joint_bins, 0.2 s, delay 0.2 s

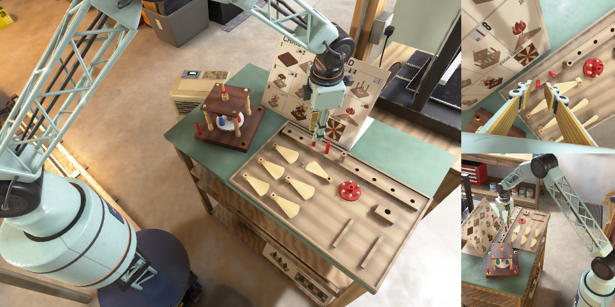R joints 30 49 86 0 46 15, 797 -443 112, 0 0 -100, -70 -71 0, 38. Torso joints 173. Base. Camera 194 -720 903, 36 47 -81, 66 -74 -13

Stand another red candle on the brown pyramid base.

128 131 129 128 124 128 55 128 128 128 128
